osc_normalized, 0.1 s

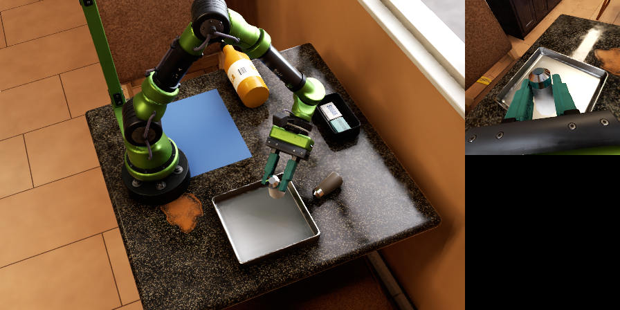R 237 -211 857, -63 -54 -55, -65 76 0, 32. Camera -69 -955 1928, 18 62 -77, 93 -35 -7

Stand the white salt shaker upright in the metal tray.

[-0.052, -0.099, -0.033, -0.084, 0.074, 0.134, 1.00]
